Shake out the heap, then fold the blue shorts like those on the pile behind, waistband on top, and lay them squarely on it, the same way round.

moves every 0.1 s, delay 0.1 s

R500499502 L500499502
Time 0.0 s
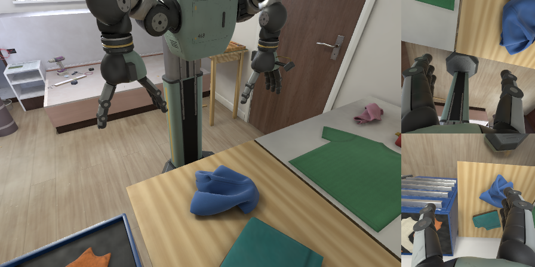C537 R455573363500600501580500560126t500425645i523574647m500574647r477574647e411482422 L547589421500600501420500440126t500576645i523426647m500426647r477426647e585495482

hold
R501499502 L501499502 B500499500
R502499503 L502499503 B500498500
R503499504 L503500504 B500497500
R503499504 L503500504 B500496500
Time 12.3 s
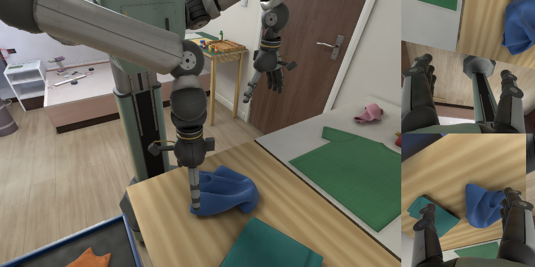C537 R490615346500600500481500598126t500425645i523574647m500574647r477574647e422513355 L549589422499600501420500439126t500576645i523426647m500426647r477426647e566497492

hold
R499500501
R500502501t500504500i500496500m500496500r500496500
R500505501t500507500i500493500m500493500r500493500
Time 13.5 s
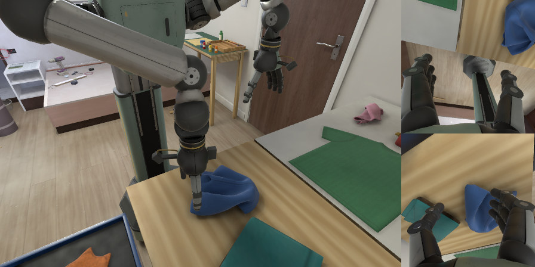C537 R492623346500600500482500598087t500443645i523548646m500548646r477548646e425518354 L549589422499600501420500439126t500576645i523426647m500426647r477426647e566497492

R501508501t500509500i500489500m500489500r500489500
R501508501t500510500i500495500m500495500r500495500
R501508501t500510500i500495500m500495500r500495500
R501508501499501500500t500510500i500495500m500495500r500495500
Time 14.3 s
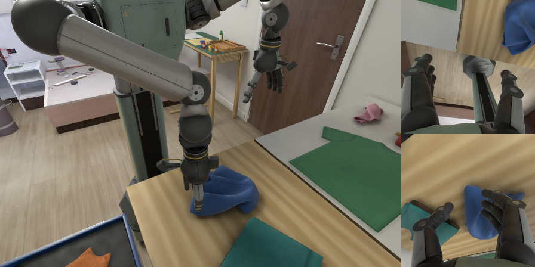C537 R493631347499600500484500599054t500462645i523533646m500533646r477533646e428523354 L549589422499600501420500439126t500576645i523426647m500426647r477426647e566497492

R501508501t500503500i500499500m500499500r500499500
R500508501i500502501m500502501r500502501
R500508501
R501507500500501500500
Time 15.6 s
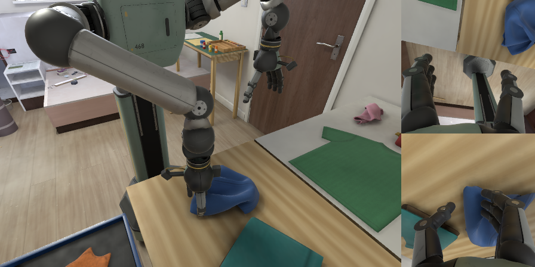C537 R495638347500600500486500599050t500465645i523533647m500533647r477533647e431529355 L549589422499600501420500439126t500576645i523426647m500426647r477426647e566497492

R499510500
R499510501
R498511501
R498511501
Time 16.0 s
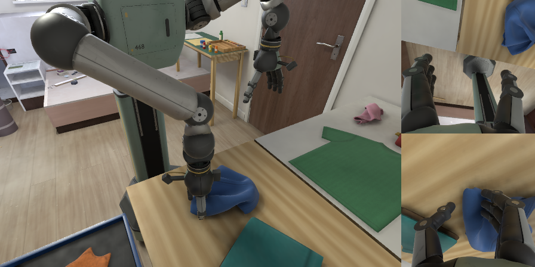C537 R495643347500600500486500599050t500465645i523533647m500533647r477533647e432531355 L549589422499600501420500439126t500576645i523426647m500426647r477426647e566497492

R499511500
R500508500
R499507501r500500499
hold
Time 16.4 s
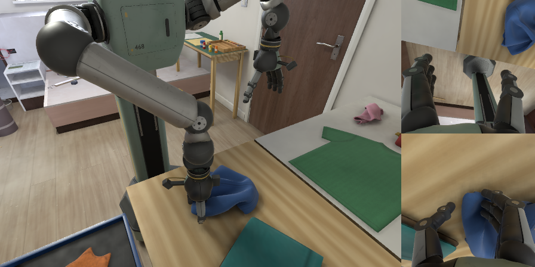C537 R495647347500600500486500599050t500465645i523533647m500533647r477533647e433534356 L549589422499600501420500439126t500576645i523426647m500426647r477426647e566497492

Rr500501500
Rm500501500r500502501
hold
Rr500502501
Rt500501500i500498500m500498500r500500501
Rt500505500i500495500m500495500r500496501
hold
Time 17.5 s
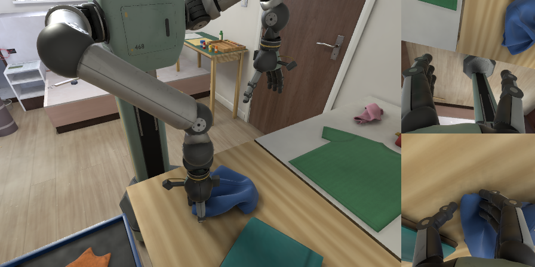C537 R495648347500600500486500599039t500471645i523527647m500528646r477529646e433534356 L549589422499600501420500439126t500576645i523426647m500426647r477426647e566497492

Rt500500501i500499500m500499500r500499500
Rt500504500i500496500m500496500r500496500
hold
Rt500503500i500497500m500496500r500496500
Rt500503499m500499500r500499500
Rt500509497i500495498m500496499r500496499
Rt500511497i500494498m500495499r500496499
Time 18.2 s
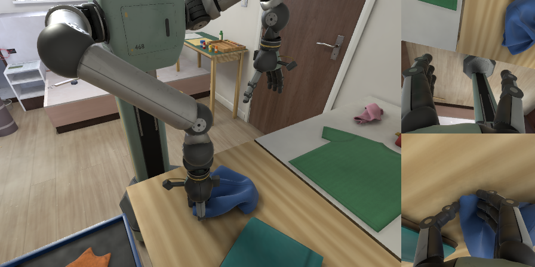C537 R495648347500600500486500599032t500475645i523523647m500525646r477524646e433534356 L549589422499600501420500439126t500576645i523426647m500426647r477426647e566497492

Rt500511497i500494499m500494499r500495499
Rt500515495i500492498m500491498r500492498
Rt500515494i500491498m500490498r500491498
Rt500512495i500491498m500491498r500491498
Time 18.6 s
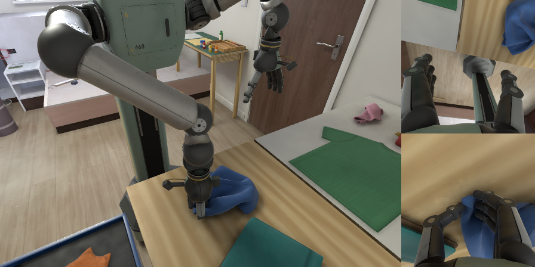C537 R495648347500600500486500599014t500488641i523516645m500519645r477519645e433534356 L549589422499600501420500439126t500576645i523426647m500426647r477426647e566497492

Rt500509497i500493499m500492498r500493499
Rt500507498i500494499m500492498r500494499
Rt500507498
Rt500508497i500496499m500490498r500495499
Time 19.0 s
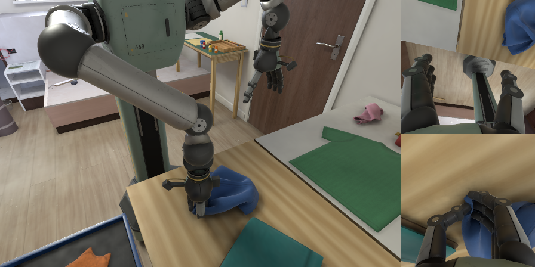C537 R495648347500600500486500599001t500496639i523508643m500515645r477511643e433534356 L549589422499600501420500439126t500576645i523426647m500426647r477426647e566497492

Ri500496500
Rt500508496m500489497r500495499
Rt500509496i500497500m500488497
Ri500497499r500495499
Rt500510495i500497499m500487496
Rt500510495i500497499r500496499
hold
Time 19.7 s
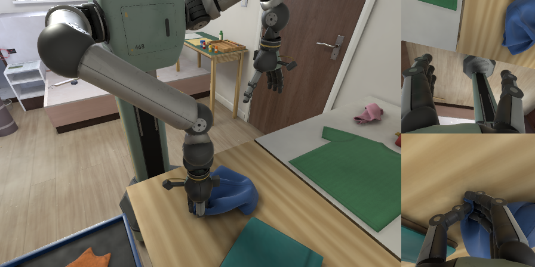C537 R495648347500600500486500599001t500497640i523502643m500515646r477506643e433534356 L549589422499600501420500439126t500576645i523426647m500426647r477426647e566497492

Rt500510495m500486496r500496499
R499497500t500511495e503498501 L499496501e500496497
R499491500i500499500e503493501 L499490501e500491497
R499485501i500498500m500485495r500496499e503487501 L499485500e500486497
R499480501t500511494r500496499e502483501 L498480501e500482497
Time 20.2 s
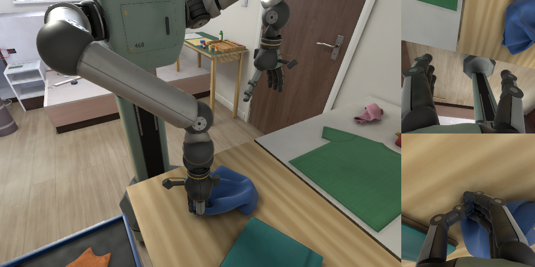C537 R495646347500600500486500599000t500498640i523501642m500516647r477505643e433532356 L549587422499600501420500439126t500576645i523426647m500426647r477426647e566495492

R499475501i500498500m500484495e502479501 L498475501e499478498
R499473501m500483494e502478501 L499473501e499477498
R499474500t500512494i500498500r500496499e502478501 L499475501e499478498
R499478500e502480501 L499477500e499480497
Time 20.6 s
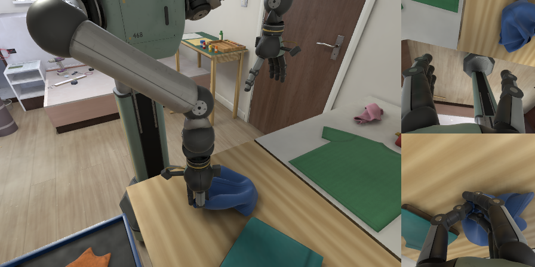C537 R495636347500600500486500599000t500498641i523499642m500516648r477503643e433523356 L549577422499600501420500439126t500576645i523426647m500426647r477426647e565485492

R499480501i500499499e502483501 L499480500e500481497
R499480501t500512493i500499499m500482493r500496498e503482501 L499480500e500481497
R499480500t500513493e503482501 L499481501e500481497
R499479501e503482501 L499479501e500480497
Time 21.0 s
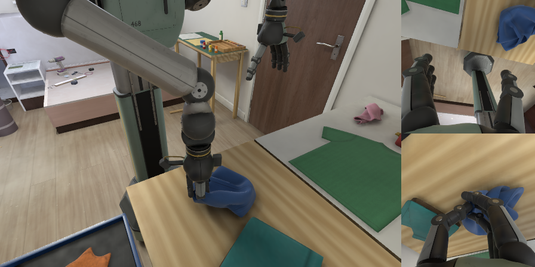C537 R495627347500600500486500599000t500499641i523497642m500516648r477502644e433514356 L549568422499600501420500439126t500576645i523426647m500426647r477426647e565477492

R498478501e502481501 L498478501e500479497
R499477501i500499500m500481493e502479501 L498477501e500479497
R499477501e503480501 L498477501e500479497
R499477501e503480501 L499477501e500478497
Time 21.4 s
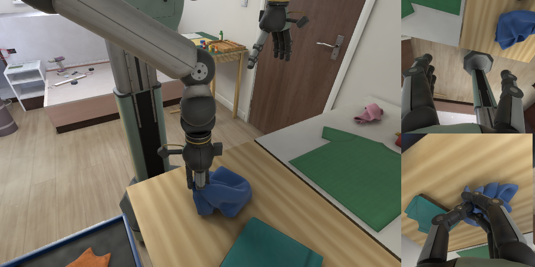C537 R495618347500600500486500599000t500499641i523497642m500517648r477502643e433505356 L549559422499600501420500439126t500576645i523426647m500426647r477426647e565467492

R498477500e502480501 L499477501e499478497
R499478500e503480501 L499478500e500479497
R499483501e504484502 L498483500e501482496
R499489501e504489502 L499489501e501487496
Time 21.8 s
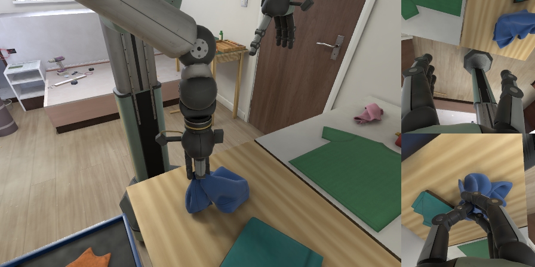C537 R495609347500600500486500599000t500499641i523496642m500517648r477502643e433495356 L549549422499600501420500439126t500576645i523426647m500426647r477426647e565458492

hold
hold
hold
hold
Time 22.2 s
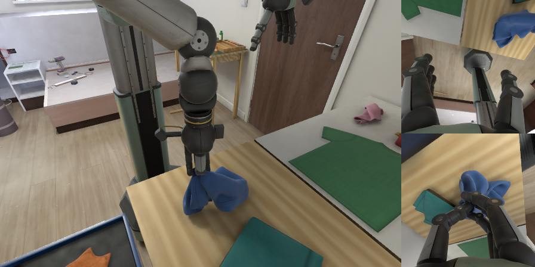C537 R495606347500600500486500599000t500499641i523496642m500517648r477502643e433492356 L549547422499600501420500439126t500576645i523426647m500426647r477426647e566454492

hold
L498498501
hold
hold
R499497501
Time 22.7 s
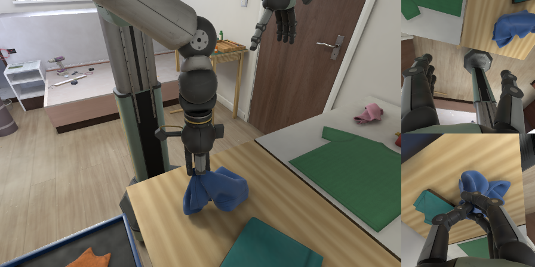C537 R495606347500600500486500599000t500499641i523496642m500517648r477502643e433492356 L549546422499600501420500439126t500576645i523426647m500426647r477426647e566454492

R498491503500499500500
R498484505500497500500
R497475507500495500500 L498499501
R497468510500494500500
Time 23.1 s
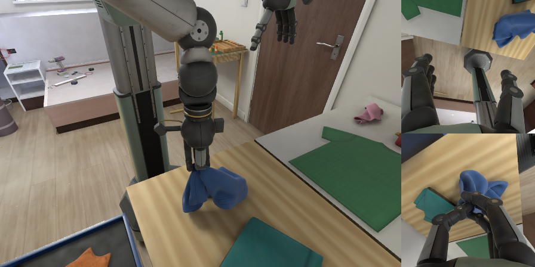C537 R495602348500600500482500598000t500499641i523496642m500517648r477502643e432489355 L549547422499600501420500439126t500576645i523426647m500426647r477426647e566454492

R497462511500494500500
R496459512500493500500
R496456513500492500500
R496456513500492500500e493471504
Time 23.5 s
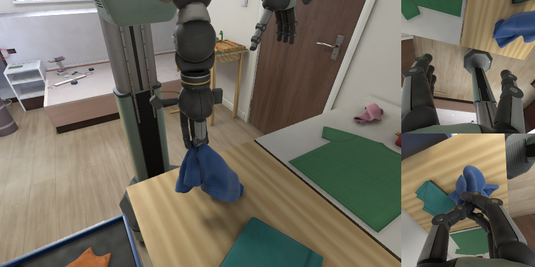C537 R494585353500600499472501596000t500499641i523496642m500517648r477501643e428479355 L549547422499600501420500439126t500576645i523426647m500426647r477426647e566454492

R497457513500492500500m500480493r500497499e495471506
R496457513501492501500
R497458513501493500500
R497457512500493500500t500512493i500499500
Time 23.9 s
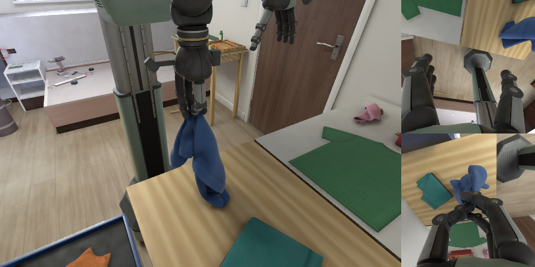C537 R492567358500600500461500592000t500500641i523496642m500517649r477498642e424466357 L549547422499600501420500439126t500576645i523426647m500426647r477426647e566454492

R496457512500492500500
R496457513500492500500m500479492
R496457513500492501500r500499500e496473513
R497458513501492501500e497467518
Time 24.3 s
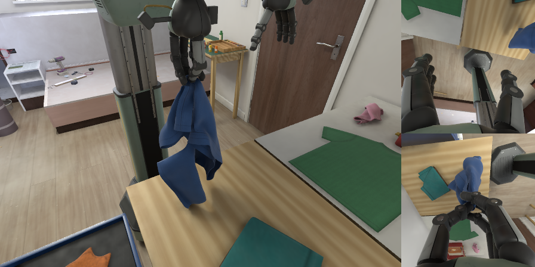C537 R491548363501600499451501587000t500501641i523495642m500517649r477498642e420456360 L549547422499600501420500439126t500576645i523426647m500426647r477426647e566454492

R497460512501493500500t500512493e497469518
R497465511500494500500
R497473508500495500500
R498481505500496500500m500478492
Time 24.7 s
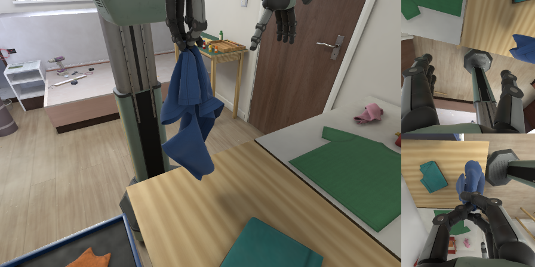C537 R490532368500600499442501581000t500501641i523495642m500518649r477497642e417443367 L549547422499600501420500439126t500576645i523426647m500426647r477426647e566454492

R498490503
Ri500499500
hold
hold
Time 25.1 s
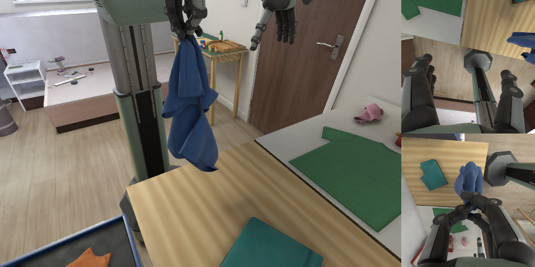C537 R490529369500600499440501580000t500502641i523495642m500518649r477497642e416441368 L549547422499600501420500439126t500576645i523426647m500426647r477426647e566454491

hold
Rr500499500
hold
hold
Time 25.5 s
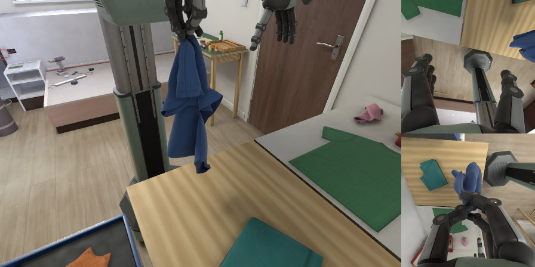C537 R490529369500600499440501580000t500502641i523494642m500518649r477497642e416441368 L549547422499600501420500439126t500576645i523426647m500426647r477426647e566454492

hold
hold
hold
hold
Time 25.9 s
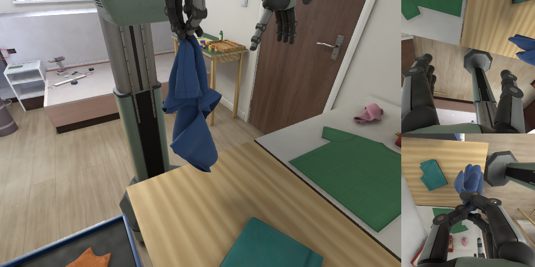C537 R490529369500600500440501580000t500502641i523494642m500518649r477496642e416441368 L549547422499600501420500439126t500576645i523426647m500426647r477426647e566454492

hold
hold
hold
hold
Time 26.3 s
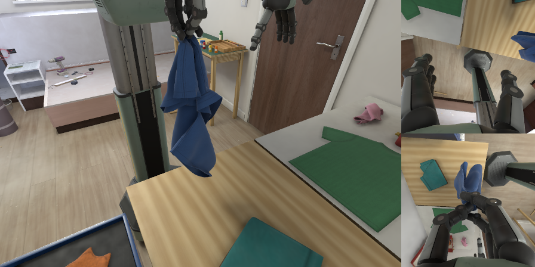C537 R490529369500600499440501580000t500502641i523494642m500518649r477496642e416441368 L549547422499600501420500439126t500576645i523426647m500426647r477426647e566454492

hold
hold
hold
hold
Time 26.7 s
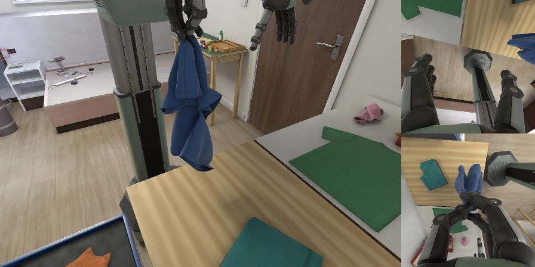C537 R490529369500600499440501580000t500502641i523494642m500518649r477496642e416441368 L549547422499600501420500439126t500576645i523426647m500426647r477426647e566454492

hold
hold
hold
hold
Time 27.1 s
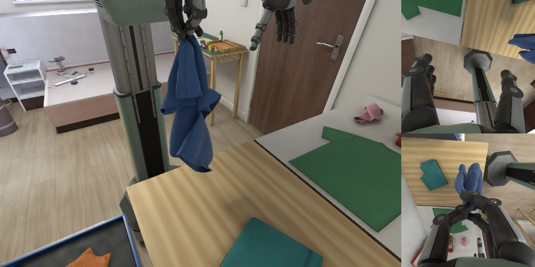C537 R490529369500600499440501580000t500502641i523494642m500518649r477496642e416441368 L549547422499600501420500439126t500576645i523426647m500426647r477426647e566454492

hold
hold
hold
hold
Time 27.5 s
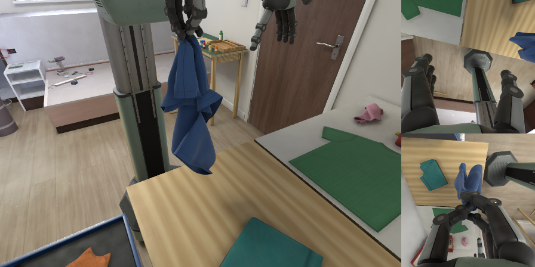C537 R490529369500600499440501580000t500502641i523494642m500518649r477496642e416441368 L549547422499600501420500439126t500576645i523426647m500426647r477426647e566454492

hold
hold
hold
hold
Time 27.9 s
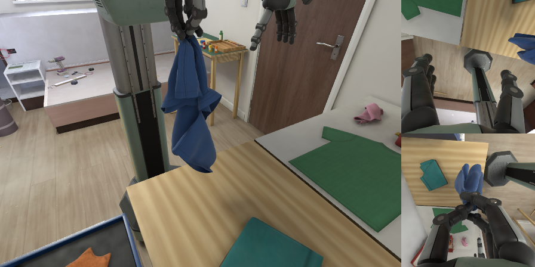C537 R490529369500600499440501580000t500502641i523494642m500518649r477496642e416441368 L549547422499600501420500439126t500576645i523426647m500426647r477426647e566454492

hold
hold
hold
hold
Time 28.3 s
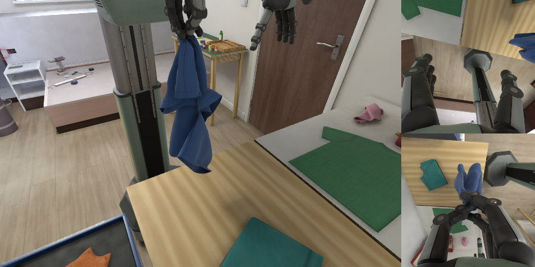C537 R490529369500600499440501580000t500502641i523494642m500518649r477496642e416441368 L549547422499600501420500439126t500576645i523426647m500426647r477426647e566454492

hold
hold
hold
hold
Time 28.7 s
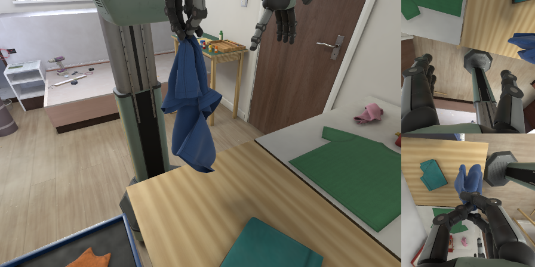C537 R490529369500600499440501580000t500502641i523494642m500518649r477496642e416441368 L549547422499600501420500439126t500576645i523426647m500426647r477426647e566454492

hold
hold
hold
hold
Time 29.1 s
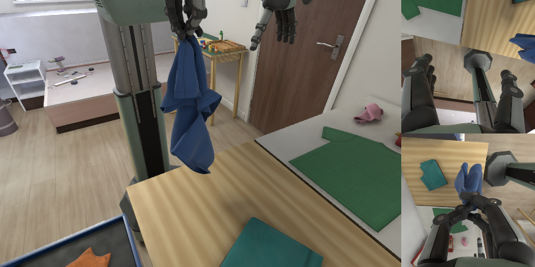C537 R490529369500600499440501580000t500502641i523494642m500518649r477496642e416441368 L549547422499600501420500439126t500576645i523426647m500426647r477426647e566454492

hold
hold
hold
hold
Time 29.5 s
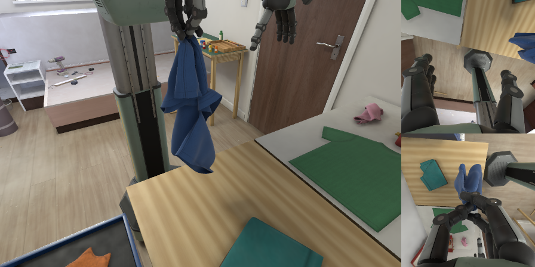C537 R490529369500600499440501580000t500502641i523494642m500518649r477496642e416441368 L549547422499600501420500439126t500576645i523426647m500426647r477426647e566454492

hold
hold
hold
hold
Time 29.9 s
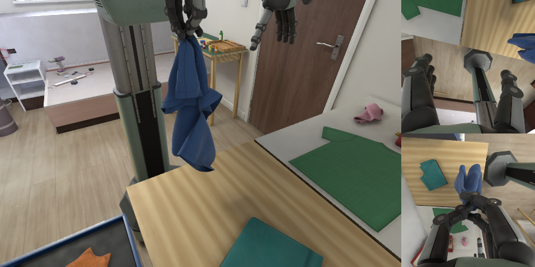C537 R490529369500600499440501580000t500502641i523494642m500518649r477496642e416441368 L549547422499600501420500439126t500576645i523426647m500426647r477426647e566454492

hold
hold
hold
hold
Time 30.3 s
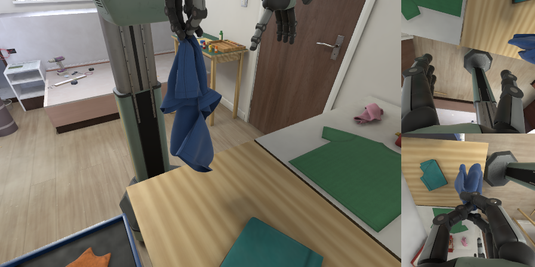C537 R490529369500600499440501580000t500502641i523494642m500518649r477496642e416441368 L549547422499600501420500439126t500576645i523426647m500426647r477426647e566454492

hold
hold
hold
hold
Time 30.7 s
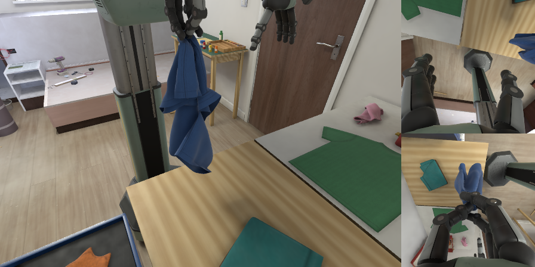C537 R490529369500600499440501580000t500502641i523494642m500518649r477496642e416441368 L549547422499600501420500439126t500576645i523426647m500426647r477426647e566454492

hold
hold
hold
hold
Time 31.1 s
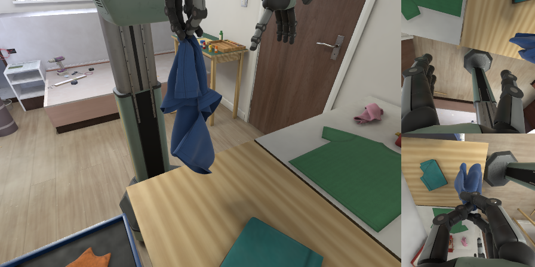C537 R490529369500600499440501580000t500502641i523494642m500518649r477496642e416441368 L549547422499600501420500439126t500576645i523426647m500426647r477426647e566454492

hold
hold
hold
hold
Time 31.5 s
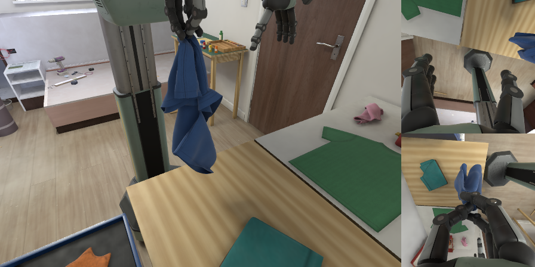C537 R490529369500600499440501580000t500502641i523494642m500518649r477496642e416441368 L549547422499600501420500439126t500576645i523426647m500426647r477426647e566454492

hold
hold
hold
hold
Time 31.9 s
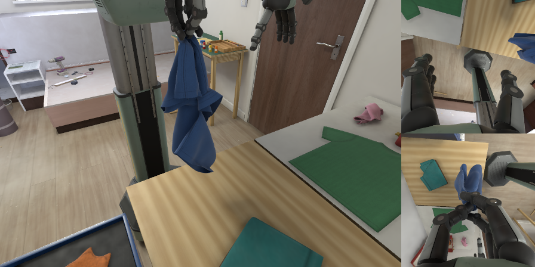C537 R490529369500600499440501580000t500502641i523494642m500518649r477496642e416441368 L549547422499600501420500439126t500576645i523426647m500426647r477426647e566454492

hold
hold
hold
hold
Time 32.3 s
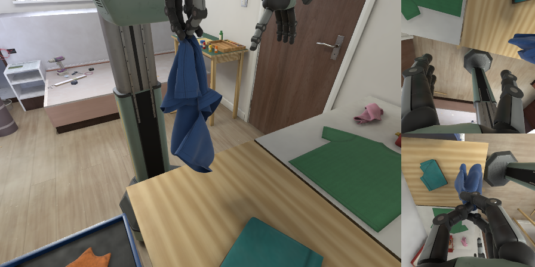C537 R490529369500600499440501580000t500502641i523494642m500518649r477496642e416441368 L549547422499600501420500439126t500576645i523426647m500426647r477426647e566454492

hold
hold
hold
hold
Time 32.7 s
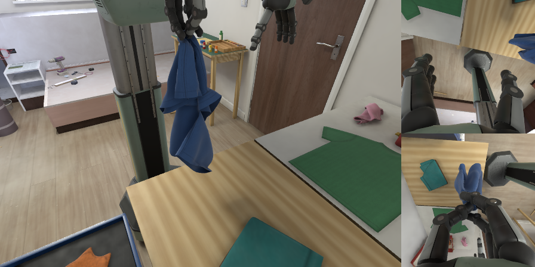C537 R490529369500600499440501580000t500502641i523494642m500518649r477496642e416441368 L549547422499600501420500439126t500576645i523426647m500426647r477426647e566454492

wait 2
L497502500500498502500t500496500i500504500m500504500r500504500
L496504499501496504500t500493500i500507500m500507500r500507500
L495507497501493506500t500490500i500509500m500509500r500509500
L493510496501492508500t500490500i500510500m500510500r500510500
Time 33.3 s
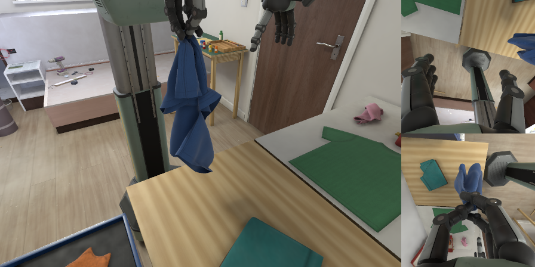C537 R490529369500600499440501580000t500502641i523494642m500518649r477496642e416441368 L548548422496600502422498437124t500572645i523430647m500430647r477430647e566455491

L492513496501490510500t500491500i500510500m500510500r500510500
L492513496501489511500t500492500i500509500m500509500r500509500
R499498501 L491514496501489511500t500494500i500504500m500504500r500504500
L491514496501489511500t500499500i500499500m500499500r500499500
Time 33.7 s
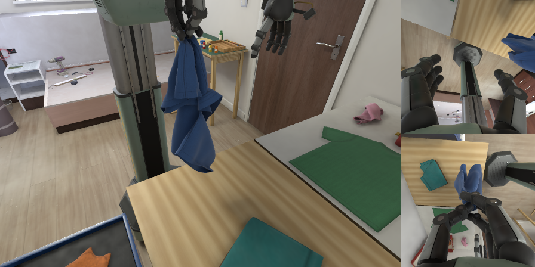C537 R490529369500600499440501580000t500502641i523494642m500518649r477496642e416441368 L545553420482598502433489426100t500561646i523443647m500443647r477443647e569461490

L491514496501488512500t500499501i500503500m500503500r500503500
L491514496502488511500t500503500i500501500m500501500r500501500
L491514496502489511500t500499499i500502500m500502500r500502500
L491514496501489511500t500497499
